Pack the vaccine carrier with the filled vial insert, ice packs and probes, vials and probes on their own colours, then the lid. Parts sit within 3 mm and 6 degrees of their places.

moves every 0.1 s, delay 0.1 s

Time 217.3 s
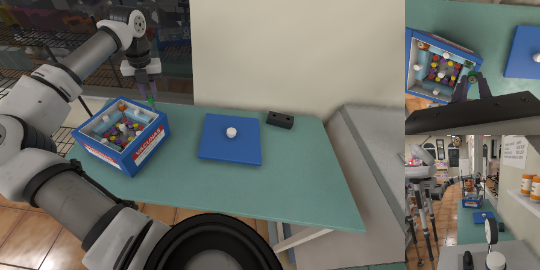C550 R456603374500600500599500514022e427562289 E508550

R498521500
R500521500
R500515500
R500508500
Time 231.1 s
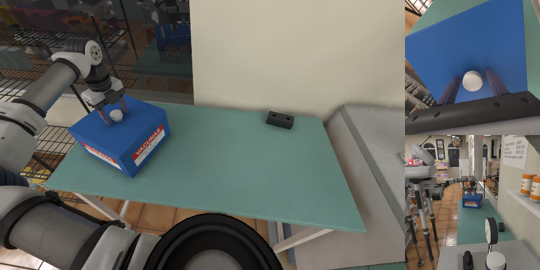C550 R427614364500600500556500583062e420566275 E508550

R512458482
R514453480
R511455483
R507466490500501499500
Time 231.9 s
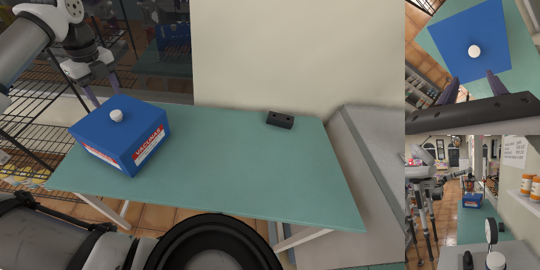C550 R433588355500600500556500583062e421554269 E508550

hold
hold
hold
hold
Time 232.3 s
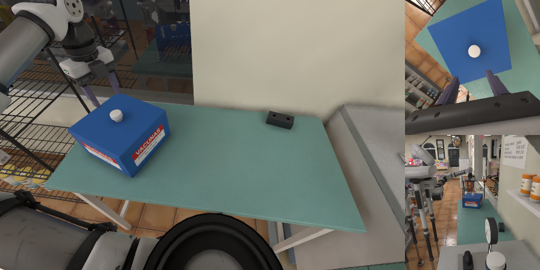C550 R433588355500600500556500583062e421554269 E508550

hold
hold
hold
hold
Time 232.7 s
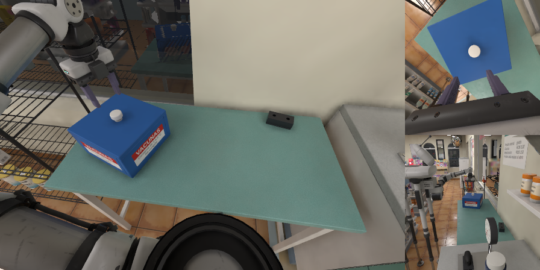C550 R433588355500600500556500583062e421554269 E508550

done
